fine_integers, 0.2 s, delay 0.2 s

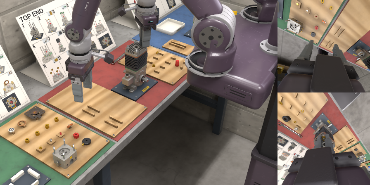R 421 -28 1060, 0 0 -100, -83 56 0, 14. L 422 318 1034, 0 0 -100, 34 -94 0, 68. Base. Camera -291 1036 1771, 46 -66 -59, -82 -58 2
42142,-2844,106026,-14715,27709,24,1379,42210,31780,103438,-30930,-5501,-42,6790,0,0,0

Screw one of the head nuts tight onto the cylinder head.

42148,-2835,106066,-14721,27720,19,2804,42206,31787,103437,-30927,-5501,-41,6790,-9,9,-1
